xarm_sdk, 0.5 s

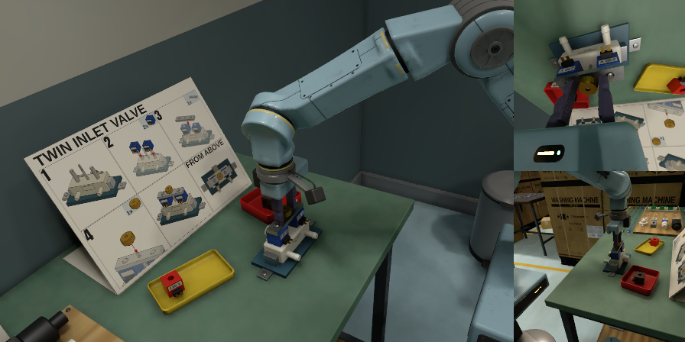R 528 285 100, 0 0 -100, 1 100 0, 35. Base. Camera 160 803 603, 53 -66 -53, -82 -57 -11
arm.set_servo_cartesian([527.6, 285.5, 100.1, 179.9, 0.0, 179.4])
arm.set_gripper_position(409)
base.move(0.0, 0.0, 0.0)

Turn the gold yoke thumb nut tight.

arm.set_servo_cartesian([512.4, 276.0, 100.7, 179.8, 0.0, 245.1])
